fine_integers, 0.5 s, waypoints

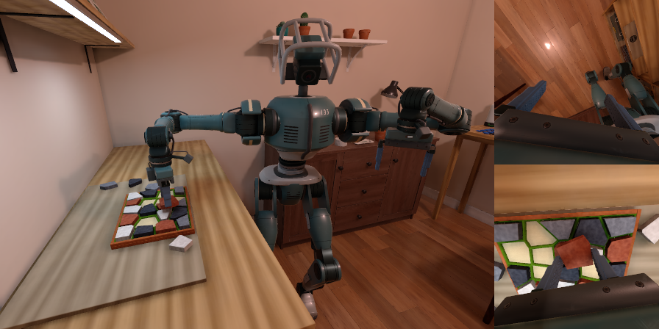R 291 -510 79, 1 -1 -100, 91 40 1, 54. L 357 223 186, -1 0 -100, -50 -87 1, 110. Base. Camera 1005 -291 462, -93 6 -36, 7 100 -1
29137,-51035,7870,17083,26243,-11,5443,35676,22289,18586,30335,-8040,-152,10990,0,0,0

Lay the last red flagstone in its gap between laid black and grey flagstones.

17090,-55087,7666,20637,23605,-29,4658,35683,22267,18569,30342,-8043,-144,10990,7,-7,5
